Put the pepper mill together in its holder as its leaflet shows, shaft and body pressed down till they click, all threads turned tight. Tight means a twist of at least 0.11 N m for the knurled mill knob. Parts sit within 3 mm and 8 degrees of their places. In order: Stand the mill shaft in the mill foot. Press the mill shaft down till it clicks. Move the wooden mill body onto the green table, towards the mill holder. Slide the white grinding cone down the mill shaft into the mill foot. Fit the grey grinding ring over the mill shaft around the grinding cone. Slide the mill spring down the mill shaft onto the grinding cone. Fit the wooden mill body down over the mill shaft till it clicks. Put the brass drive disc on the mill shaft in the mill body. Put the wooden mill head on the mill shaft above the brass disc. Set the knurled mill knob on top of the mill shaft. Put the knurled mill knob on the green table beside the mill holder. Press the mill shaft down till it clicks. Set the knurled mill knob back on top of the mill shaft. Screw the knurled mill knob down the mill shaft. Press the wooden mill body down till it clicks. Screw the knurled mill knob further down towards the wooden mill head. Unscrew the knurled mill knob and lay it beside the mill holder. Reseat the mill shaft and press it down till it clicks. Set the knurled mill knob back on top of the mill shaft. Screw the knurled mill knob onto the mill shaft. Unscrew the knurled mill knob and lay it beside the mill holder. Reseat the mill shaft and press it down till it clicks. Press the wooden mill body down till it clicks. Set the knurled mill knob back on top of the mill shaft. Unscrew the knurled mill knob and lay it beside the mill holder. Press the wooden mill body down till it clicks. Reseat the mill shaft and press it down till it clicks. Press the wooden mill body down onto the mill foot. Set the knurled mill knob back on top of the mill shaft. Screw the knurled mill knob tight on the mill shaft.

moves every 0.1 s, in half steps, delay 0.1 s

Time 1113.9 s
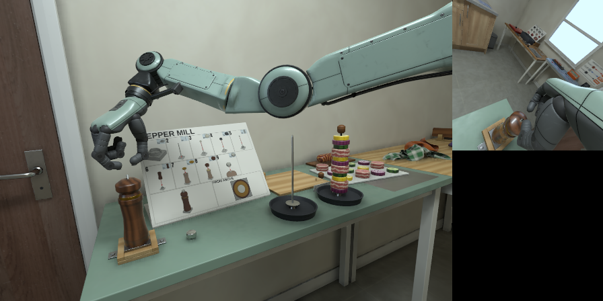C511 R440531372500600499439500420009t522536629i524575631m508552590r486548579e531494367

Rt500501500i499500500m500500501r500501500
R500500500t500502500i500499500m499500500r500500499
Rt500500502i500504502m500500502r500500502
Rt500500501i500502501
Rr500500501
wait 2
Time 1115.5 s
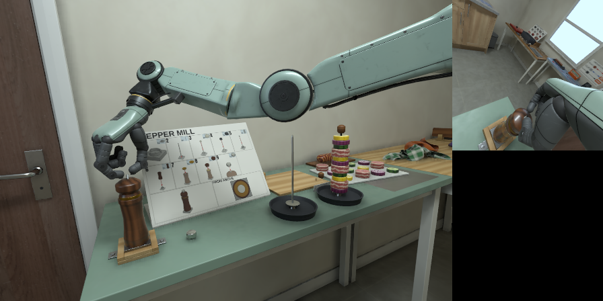C511 R440536372500600499440499420003t522540628i524573630m508552589r486549580e532497367

R500506500t500499501i500501501m500500501r500500501
R500504500
hold
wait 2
Rt500504500i500497500
Rt500505500i500496500
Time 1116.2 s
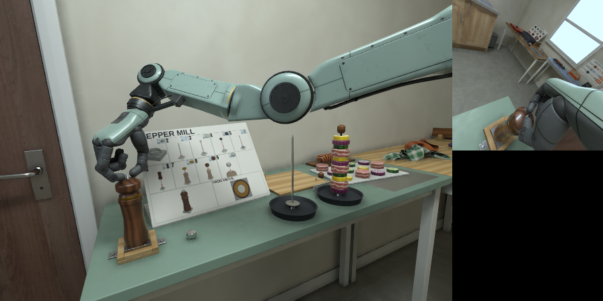C511 R440537372500600499440499420003t522540629i524572630m508552590r486549580e532497367

R500502500502500499500t500505500i500496500
Rt500504500i501496501
Rt500499499i500500501
Rt500499499i500500499m500500498r500500498
Rt500501499i500499499m500500497r500500497
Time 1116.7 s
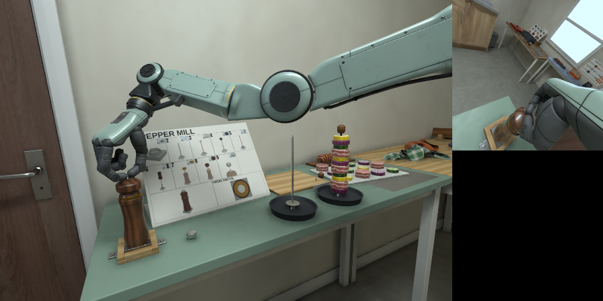C511 R440537372500600500440500420000t522544629i525567631m508552590r486549580e531497367

Rm500500497r500500496
Rm500500497
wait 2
Rt500502499i500498500m500500499r500501499
Rm500500498r500501498
hold
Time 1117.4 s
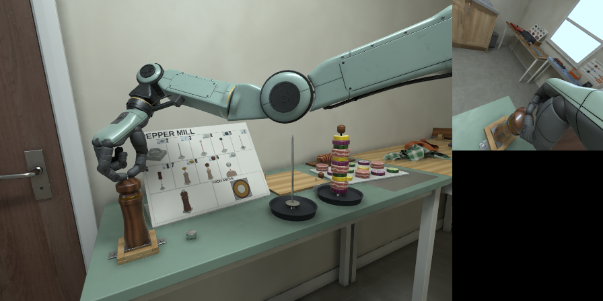C511 R440537372500600500440500420000t522545628i525567630m508552585r486549575e531497367

Ri500499500m500500498
Rr500500499
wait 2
Rt501504499i501497499m500500499r500500499
Rt501505498i501496498m500501497r500501497
Rm500500496
